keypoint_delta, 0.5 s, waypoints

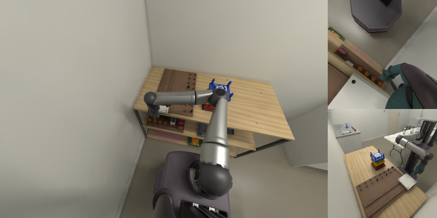R -44 698 456, 14 67 73, -12 74 -66, 79, tips 15 -1 124, 24 92 126, 6 94 125, -10 40 66, -21 39 60. Base. Camera 800, 0 84 55, 100 0 0

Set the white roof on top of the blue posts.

R500533507497520484503481518t500519500i499489500m500487500r500501499l500500499 B500500500
